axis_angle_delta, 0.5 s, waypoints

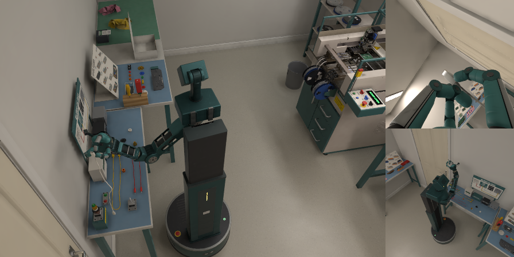R -139 530 1503, -82 36 44, -40 17 -90, 27, tips 0 30 106, 15 9 136, -15 9 136. Base. Camera -1061 347 2606, 63 -19 -75, -30 -95 -1

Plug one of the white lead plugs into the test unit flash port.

position: 0.0 0.0 0.1; gripper: 2.3; thumb: 0.0 -0.1 0.1; index: -2.9 -1.7 -3.0; middle: 2.8 -1.6 -2.9
base: 0.0 0.0 0.0
